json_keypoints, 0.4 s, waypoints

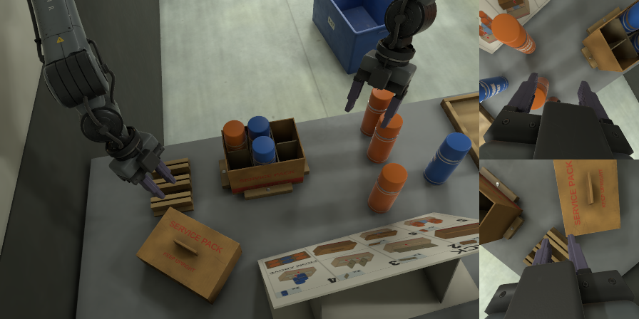R 650 -308 145, 21 27 -94, 78 -62 0, 30. L 583 154 185, 26 -27 -93, -71 -70 1, 72. Base. Camera 1050 -126 819, -54 -1 -84, 14 98 -10
{"right": {"points": [624.5, -340.2, 257.4, 630.0, -292.2, 144.7, 669.4, -323.3, 144.5]}, "left": {"points": [551.2, 186.6, 296.4, 550.2, 121.6, 185.6, 615.3, 186.2, 185.1]}, "base": [0.0, 0.0, 0.000]}

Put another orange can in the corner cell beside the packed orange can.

{"right": {"points": [624.8, -340.3, 257.8, 630.3, -292.2, 145.1, 669.7, -323.4, 145.0]}, "left": {"points": [558.3, 240.5, 293.9, 558.0, 175.5, 183.1, 623.1, 240.2, 183.0]}, "base": [-0.1, 0.0, 0.000]}
